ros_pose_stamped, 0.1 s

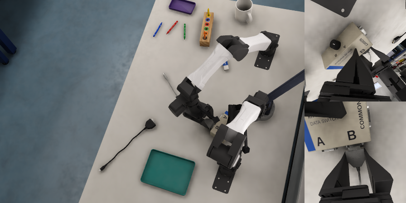R 189 143 30, -32 11 -94, 28 96 2, 39. L 113 159 59, 57 -2 -82, 77 36 53, 0. Camera -32 731 1658, 28 -33 -90, -92 -37 -14
right_pose: {position: {x: 0.1888, y: 0.1426, z: 0.0300}, orientation: {x: -0.136, y: -0.976, z: -0.031, w: 0.169}}
right_gripper: {position: 0.0390}
left_pose: {position: {x: 0.1127, y: 0.1591, z: 0.0588}, orientation: {x: 0.540, y: 0.786, z: 0.161, w: 0.254}}
left_gripper: {position: 0.0000}

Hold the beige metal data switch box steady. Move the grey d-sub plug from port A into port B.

right_pose: {position: {x: 0.1894, y: 0.1442, z: 0.0297}, orientation: {x: -0.139, y: -0.975, z: -0.031, w: 0.168}}
right_gripper: {position: 0.0290}
left_pose: {position: {x: 0.1127, y: 0.1591, z: 0.0588}, orientation: {x: 0.541, y: 0.786, z: 0.161, w: 0.254}}
